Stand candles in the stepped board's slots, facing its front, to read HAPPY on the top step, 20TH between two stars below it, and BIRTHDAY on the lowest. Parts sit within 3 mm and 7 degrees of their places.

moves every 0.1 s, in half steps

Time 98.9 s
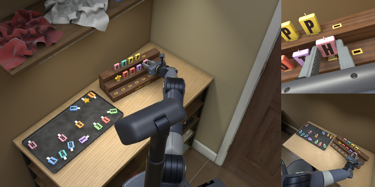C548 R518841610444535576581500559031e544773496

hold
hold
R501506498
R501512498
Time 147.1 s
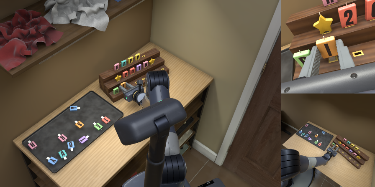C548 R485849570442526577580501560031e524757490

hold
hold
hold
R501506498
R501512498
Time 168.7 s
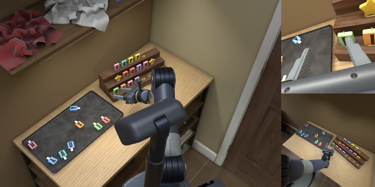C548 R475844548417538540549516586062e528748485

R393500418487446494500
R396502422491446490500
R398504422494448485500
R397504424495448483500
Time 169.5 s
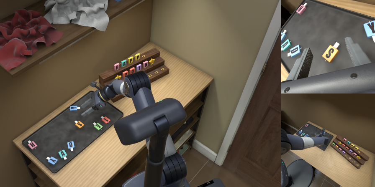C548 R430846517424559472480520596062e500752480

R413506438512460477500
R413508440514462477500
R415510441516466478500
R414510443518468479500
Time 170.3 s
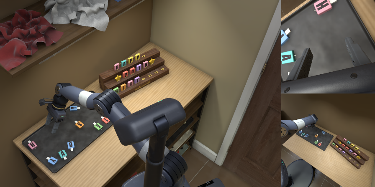C548 R391852492465587464441510580062e470765463

R424520450521484495500
R433522456515486501500
R447524465507490505500
R462522474504494506500
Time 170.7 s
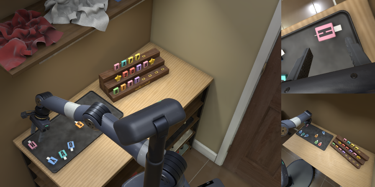C548 R376857483471591471433502574062e461777456

R480518485
R492512493501498503500
R499506497
hold
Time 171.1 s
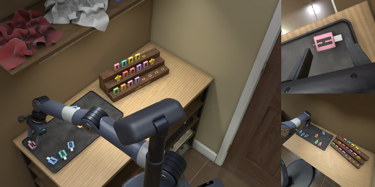C548 R373861481470591471431500573062e459781455

hold
hold
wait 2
R504498499
hold
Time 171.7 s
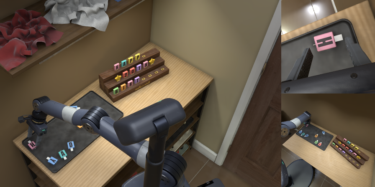C548 R373861481469591471431500573062e459781455

R504496501
hold
hold
R501510498
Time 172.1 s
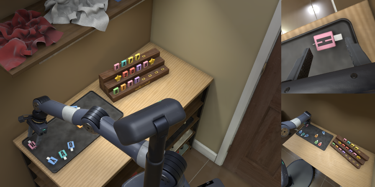C548 R373861481469591471431500573062e459781455

R499522497
R501526498
R502520501500500500500
R502512501
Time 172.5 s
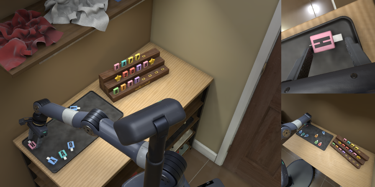C548 R373866481470591471431500573062e459785455

R503504499500500500496
R503498499
R503498499500500500496
hold
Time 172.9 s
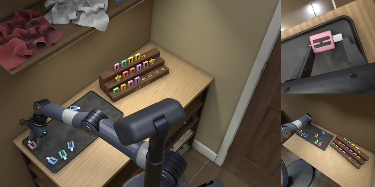C548 R373867481470591471431500573054e459786455

R503498499500500500496
hold
R503496499500500500496
hold
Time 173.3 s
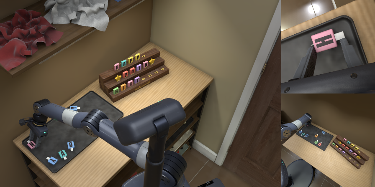C548 R373866481470591471431501573046e459786455

R502498501500500500496
hold
R503498499500500500496
hold
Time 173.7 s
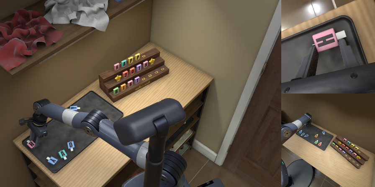C548 R373866481470591471431501573040e459787455

R503498499499500502496
R503498499
hold
R504494499
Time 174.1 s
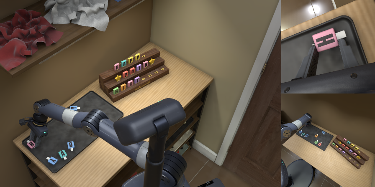C548 R373866481470591471431500573040e459786456

R509492499
R518494498
R524496498
R520500498
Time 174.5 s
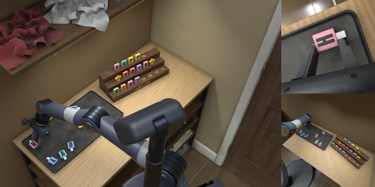C548 R376866481469591471431500573040e460781456

R511502499500500500510
R506502500501500498504
R504498499
hold
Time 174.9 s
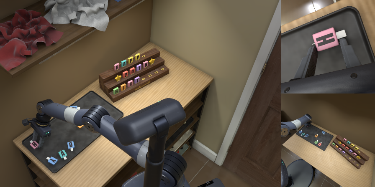C548 R377866481470591471431501573044e460780456

R503494499
R503484499
R503472499501498503500
R501464498509490503500
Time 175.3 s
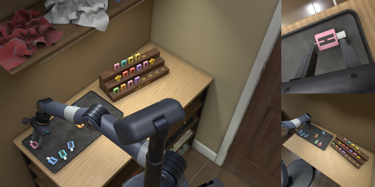C548 R377863481470591472430499572044e460777456

R501462498518478504496
R499462496528464505500
R499464497538454507496
R499468496545442505500
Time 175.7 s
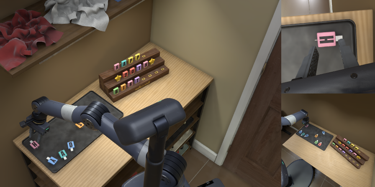C548 R376855481472595485413482546039e460768451

R499474496547436504500
R498484495546434501500
R498490495546432497500
R499498496544430494500
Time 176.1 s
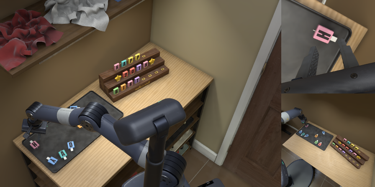C548 R375852480475597506403476489039e460761444

R499506496543432492500
R499514496539436490500
R498520495533444490500
R501524498527454490500
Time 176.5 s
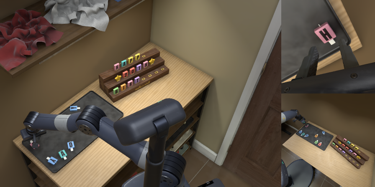C548 R375856479476595521419492442039e458760439

R501524498518466491500
R503518499510480495500
R503512499507490498500
R503506499503496499500
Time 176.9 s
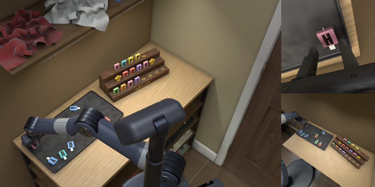C548 R375860479477594525427500431039e457762438

hold
R503498499500500500500
hold
hold
R501500498500494500500
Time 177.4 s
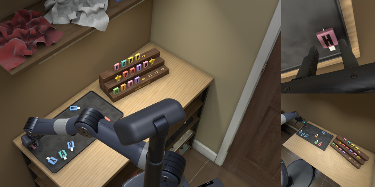C548 R375861479477594525428500431039e456762438

R501504498500490500500
R503512499500492500500
R503516499
R503518499
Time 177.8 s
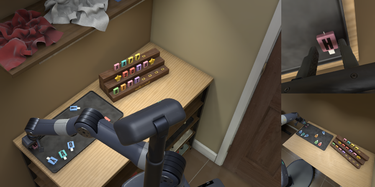C548 R375863478476594523431501427039e456763438

R500518500
R503514499
R503506499500500500496
hold
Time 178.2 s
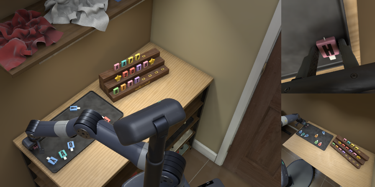C548 R375867478476594523431500427036e455765438

R503498499500500500496
hold
R503498499500500500496
hold
R502494501
R502484501
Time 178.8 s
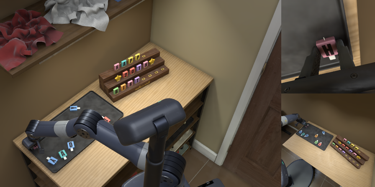C548 R375866478476594523431501427031e455765438

R504472501497502501506
R513466505490510505500
R525464513482520509500
R543464528476530509500
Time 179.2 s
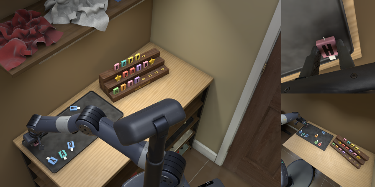C548 R377860480474595519426493433031e459760440

R562466541471538509500
R579468553467544510500
R588470558467548510500
R594474560467550510500
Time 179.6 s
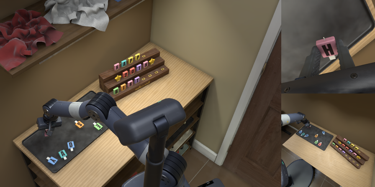C548 R393853490471596506410475464031e469750450

R594476560469550510500
R593478562471548511500
R595480562470550513500
R597482563472552514500
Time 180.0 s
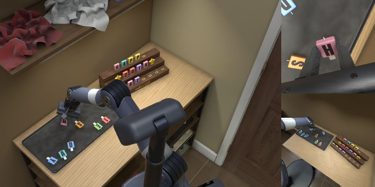C548 R413849504462593496408463507031e483742459

R594482564474552514500
R596484565474552514500
R594484564476552515500
R594486564478554516500
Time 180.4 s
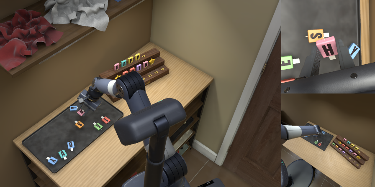C548 R434846518450587496424458549031e497738467

R595486567479554518500
R597488568480554521500
R597488569482554521500
R598488572482556521500
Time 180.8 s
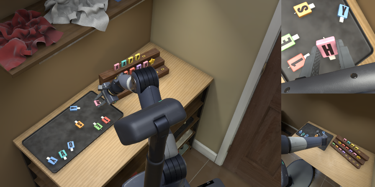C548 R455843533438578507457460581031e511737473

R598490572484554522500
R600492573485554524500
R601492575487554525500
R602492580488556528500
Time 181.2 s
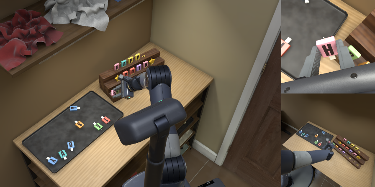C548 R476841549431568525501466594031e525738478

R599494581490554528500
R598496583492552529500
R600498585494552530500
R596502588495552532500
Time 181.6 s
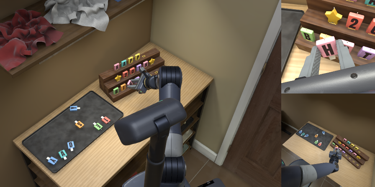C548 R498841567432556548544478587031e537744483

R590504588497550533500
R576510586500544532500
R557514575501538528500
R532518560502528524500
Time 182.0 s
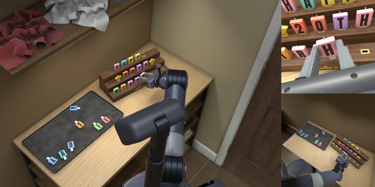C548 R515843585441541569574494567031e544755489

R512516544502518518500
R499512527502510511500
R494506511502506507500
hold
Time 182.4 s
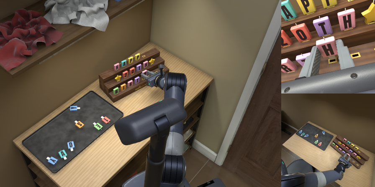C548 R516847592444535575580500560031e544763493

hold
hold
R498498499
hold
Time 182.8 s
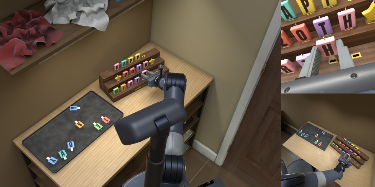C548 R516847592444535575580501559031e543763493

R499502497
R497508497
R496510499
R498508499
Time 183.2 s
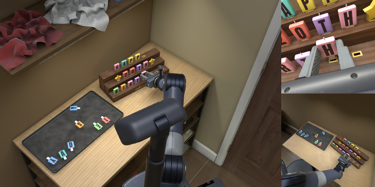C548 R516849593444535575580501559031e543764493

R499510497
R501510496
R501506498
hold
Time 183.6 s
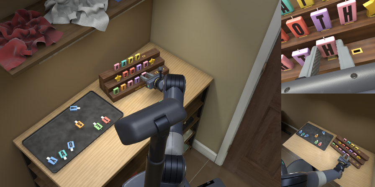C548 R516851592444535575580501559031e543766494

hold
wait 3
R499496497
R497496497
hold
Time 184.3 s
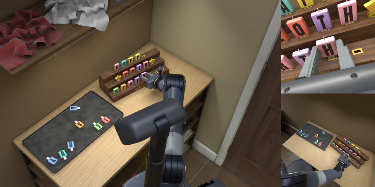C548 R515851592444535575581500559031e543765494

hold
R499506497
R499512497
R499514497
R499510497500500500510
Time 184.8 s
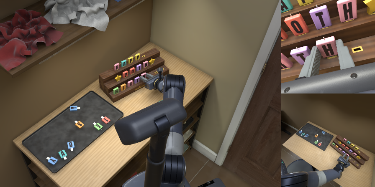C548 R515852592444535576581500559031e543767494

R499506497500500500506
hold
hold
R501496496
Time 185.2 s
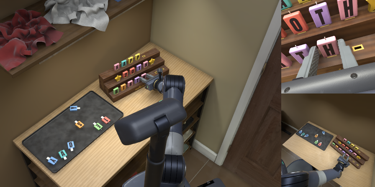C548 R515853592444535575581500559037e543768494

R508490488
R513482481501498498500
R509480475506490487500
R501484473515480474500
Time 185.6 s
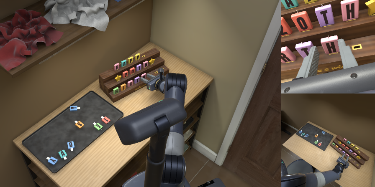C548 R517850588443536574577493563037e544763493

R488488460524466462500
R474486447530456455500
R458490431537446449500
R445490422540438446500
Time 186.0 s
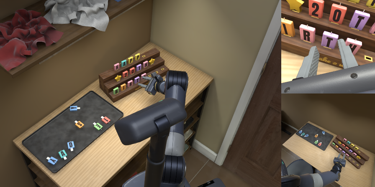C548 R510848576433542561541453578037e544757490

R440494418543434449500
R436496416544430454500
R434498416544428458500
R433498418545428463500
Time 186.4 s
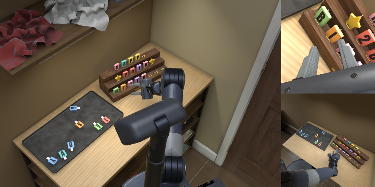C548 R496847559423551538481425563037e540750487

R431498419547426468500
R431500419546424471500
R432500421546422476500
R432502421547420480500
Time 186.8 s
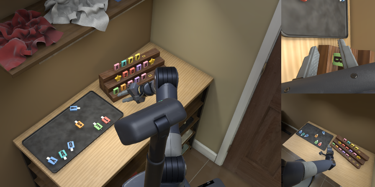C548 R480848542420559511442419511037e532746484

R432502421546420484500
R435502425544420488500
R436502427546418490500
R436504427544418494500
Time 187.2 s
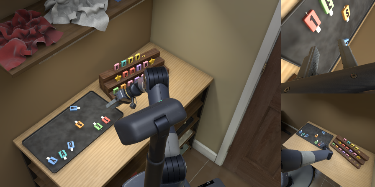C548 R466848526427567486448432449037e521744482

R436504427543416498500
R439506430540416499500
R441506433540416501500
R442506435537418504500
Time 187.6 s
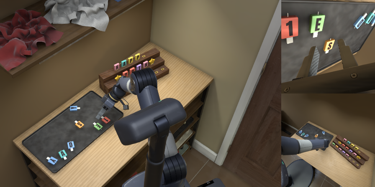C548 R452850511443575466494455411037e509744478

R442504435534416505500
R442506435533414507500
R445508439533416509500
R447508439531416509500
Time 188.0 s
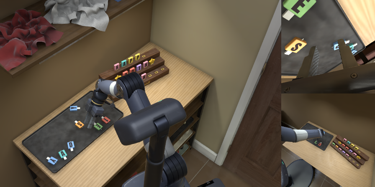C548 R439852498465583456554479419037e495746473

R448510442526414509500
R448512442525414509500
R449512444524412510500
R453512448522412510500
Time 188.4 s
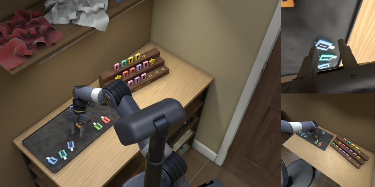C548 R427855486490590457595496468037e482749465

R462516457516422508500
R468516464513430505500
R479516474511442504500
R487514483508456503500
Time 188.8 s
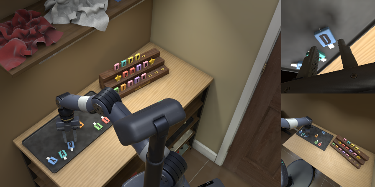C548 R421859479506593465599500517037e472754458

R496510492504472501500
R499506497502482501500
hold
R503500499
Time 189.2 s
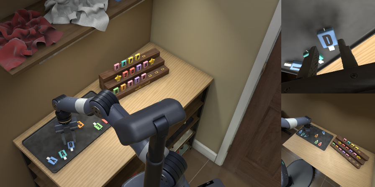C548 R420860478510594467596500528037e470756456

hold
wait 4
R504498499
hold
hold
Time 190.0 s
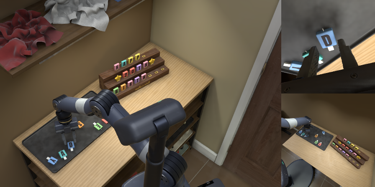C548 R421860478510594467596500528037e470756457

hold
R503512499500498500500
R501526498
R501528498499498502500
R503520499
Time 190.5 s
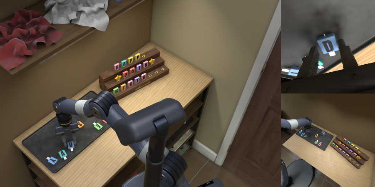C548 R420865478510594467596500529037e469759457

R504512499
R503506499500500500496
hold
R501498498500500500496
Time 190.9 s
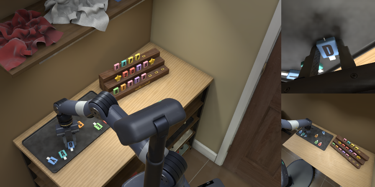C548 R421867478510594467596500529033e468760458

hold
R503498499500500500496
hold
R503496499
R503486499
